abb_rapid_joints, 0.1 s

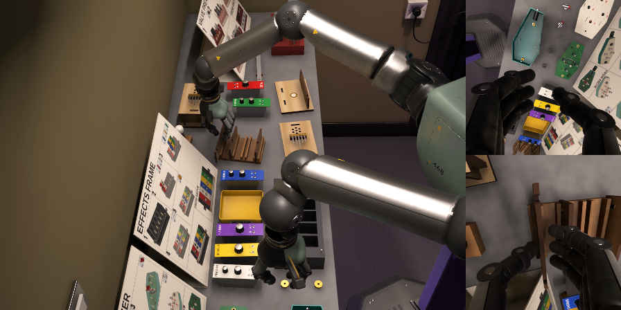R joints -59 120 10 65 -52 38 -50, 430 -677 81, -10 6 -99, -81 58 12, 13, tips 0 -16 145, 23 15 146, 0 15 146, -23 15 147. L joints 127 2 -117 77 -74 41 -28, 564 -4 328, 0 0 -100, 98 -18 0, 22, tips 0 21 145, 23 -19 147, 0 -19 147, -23 -19 147. Torso joints 766. Base. Camera 819 468 1304, -23 -63 -74, -91 41 -6
T_ROB_R: MoveAbsJ [-58.6,119.6,9.5,64.8,-51.5,37.9,-50.5], vmax, fine, tool0;
T_ROB_R: g_MoveTo 13.5;
T_ROB_R: Set_thumb [0.0,-15.8,145.3];
T_ROB_R: Set_index [23.0,15.3,146.5];
T_ROB_R: Set_middle [0.0,15.4,146.4];
T_ROB_R: Set_ring [-23.0,14.5,146.7];
T_ROB_L: MoveAbsJ [126.6,1.9,-116.6,77.1,-74.4,41.0,-27.9], vmax, fine, tool0;
T_ROB_L: g_MoveTo 22.4;
T_ROB_L: Set_thumb [0.0,21.0,145.0];
T_ROB_L: Set_index [23.0,-19.2,147.0];
T_ROB_L: Set_middle [0.0,-19.1,146.7];
T_ROB_L: Set_ring [-23.0,-19.4,146.8];
Set_torso [766.2];
Set_base [0.0,0.0,0.0];

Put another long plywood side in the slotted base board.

T_ROB_R: MoveAbsJ [-60.6,119.4,10.4,64.6,-50.0,37.5,-49.6], vmax, fine, tool0;
T_ROB_R: g_MoveTo 3.8;
T_ROB_R: Set_thumb [0.0,-9.9,145.3];
T_ROB_R: Set_index [23.0,10.4,146.5];
T_ROB_R: Set_middle [0.0,10.5,146.4];
T_ROB_R: Set_ring [-23.0,9.7,146.6];
T_ROB_L: g_MoveTo 22.3;
T_ROB_L: Set_thumb [0.0,21.4,144.4];
T_ROB_L: Set_index [23.0,-19.1,147.0];
T_ROB_L: Set_middle [0.0,-19.5,146.3];
T_ROB_L: Set_ring [-23.0,-19.3,146.9];
Set_base [0.0,-0.1,0.0];
